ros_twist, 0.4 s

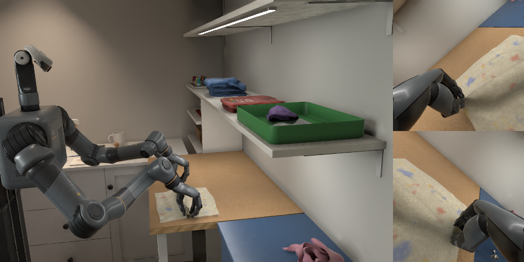R 593 -48 847, 0 0 -100, 100 -3 0, 12, tips 17 28 123, 24 54 125, 6 60 125, -13 53 121. L 596 205 884, 1 1 -100, -100 3 -1, 0, tips 17 -38 122, 24 -53 124, 6 -48 125, -13 -48 120. Base. Camera 420 -1340 1463, 16 96 -22, 98 -17 -4

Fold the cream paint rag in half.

right_twist: {linear: {x: 0.000, y: 0.000, z: 0.000}, angular: {x: 0.00, y: 0.00, z: 0.00}}
right_gripper: {position: 0.000}
right_thumb: {thumb_x: 0.002, thumb_y: 0.048, thumb_z: -0.012}
right_index: {index_x: -0.001, index_y: -0.026, index_z: -0.012}
right_middle: {middle_x: 0.000, middle_y: -0.016, middle_z: -0.008}
right_ring: {ring_x: 0.001, ring_y: -0.004, ring_z: 0.000}
left_twist: {linear: {x: 0.000, y: 0.000, z: 0.000}, angular: {x: 0.00, y: 0.00, z: 0.00}}
left_gripper: {position: 0.000}
left_thumb: {thumb_x: 0.000, thumb_y: 0.000, thumb_z: 0.000}
left_index: {index_x: 0.000, index_y: 0.000, index_z: 0.000}
left_middle: {middle_x: 0.000, middle_y: 0.000, middle_z: 0.000}
left_ring: {ring_x: 0.000, ring_y: 0.000, ring_z: 0.000}
cmd_vel: {linear: {x: 0.000, y: 0.000}, angular: {z: 0.000}}
